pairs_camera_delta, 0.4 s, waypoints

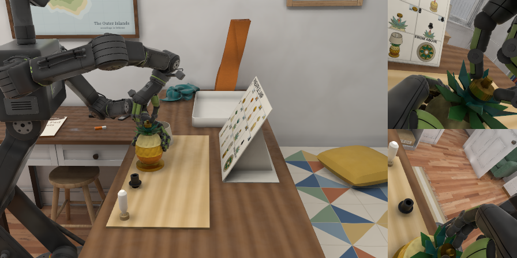R -161 -27 1310, 2 92 38, -82 24 -53, 23, tips 16 33 122, 23 76 125, 6 65 123, -10 40 64, -21 39 58. L -159 54 1344, -12 76 -63, -99 -4 14, 92, tips 15 9 124, 21 -96 125, 5 -99 125, -12 -98 121, -28 -93 107. Base. Camera 650, -1 -93 -38

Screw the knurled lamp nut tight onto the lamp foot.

R: position x=-2 y=+1 z=-1 rotation rx=-1.0 ry=-50.4 rz=-20.4 grip=-2 thumb thumb_x=-1 thumb_y=-3 thumb_z=+1 index index_x=+1 index_y=+1 index_z=+0 middle middle_x=+0 middle_y=+1 middle_z=+1 ring ring_x=+0 ring_y=+0 ring_z=-4 little little_x=+1 little_y=+1 little_z=-3 | L: position x=-1 y=+1 z=+0 rotation rx=+0.2 ry=-0.1 rz=+0.3 grip=-15 thumb thumb_x=-1 thumb_y=-28 thumb_z=+3 index index_x=-2 index_y=+20 index_z=+1 middle middle_x=+0 middle_y=+12 middle_z=+0 ring ring_x=+1 ring_y=+7 ring_z=+1 little little_x=+0 little_y=+0 little_z=+0 | base forward=+0 left=-1 turn_left=+0.0
